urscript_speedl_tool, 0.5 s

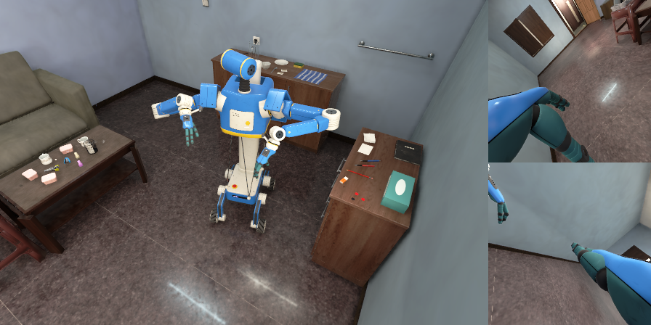R -285 877 1129, 4 96 -29, 14 -29 -95, 30, tips 55 104 74, 27 144 97, 5 154 102. L 103 1004 1031, 0 100 0, 60 0 80, 96, tips 15 12 123, 21 -106 124, 4 -106 125. Base. Camera 1427, 0 68 74, 100 -1 0

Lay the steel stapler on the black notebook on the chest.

speedl(in_tool([-0.004, -0.002, 0.000, 0.00, 0.00, 0.00]), a=5) # right
rq_move(177) # right
set_thumb([0.000, 0.000, 0.000]) # right
set_index([0.000, 0.000, 0.000]) # right
set_middle([0.000, 0.000, 0.000]) # right
speedl(in_tool([0.003, 0.000, -0.001, 0.00, -0.01, 0.00]), a=5) # left
rq_move(0) # left
set_thumb([0.000, 0.000, 0.000]) # left
set_index([0.000, 0.000, 0.000]) # left
set_middle([0.000, 0.000, 0.000]) # left
set_base([0.058, -0.246, -0.499])
